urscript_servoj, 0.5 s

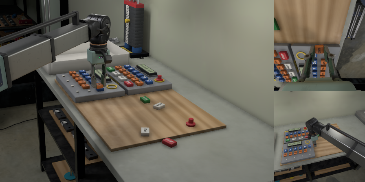R joints -34 94 171 171 0 -95 122, 715 443 90, 0 -1 -100, -100 -2 0, 26. Torso joints 617. Base. Camera 169 -889 618, 44 82 -36, 89 -46 3
servoj([-0.5891, 1.6471, 0.171, 0.171, -0.0037, -1.6505, 2.1358])
rq_move(185)
set_torso([0.617])
set_base([0.000, 0.000, 0.0000])

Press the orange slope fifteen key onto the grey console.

servoj([-0.6514, 1.6361, 0.175, 0.176, 0.0002, -1.6316, 2.2630])
rq_move(255)
set_base([0.000, 0.000, -0.0002])
